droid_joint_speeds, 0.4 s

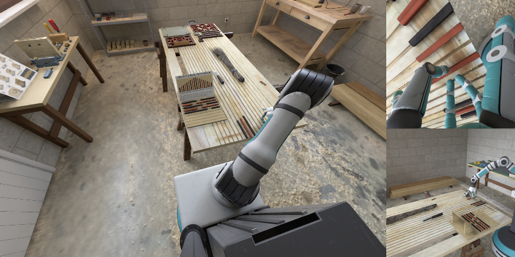R joints 55 47 87 0 44 -145, 415 -501 780, 2 -3 -100, 0 100 -3, 21, tips 0 -18 147, 110 -36 132, 11 15 147, -11 15 146, -112 -36 130. Torso joints 604. Base. Head -15 56. Camera 10 165 1539, 54 -14 -83, -26 -97 0

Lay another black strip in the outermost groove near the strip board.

[-0.15, -0.12, 0.08, -0.01, 0.06, 0.60, 0.87, 0.000, 0.000, 0.000, 0.005, 0.000, -0.005, 0.000, 0.000, 0.000, 0.000, 0.000, 0.000, 0.000, 0.000, 0.000, 0.000, 0.000, 0.000, 0.000, 0.00, 0.00]
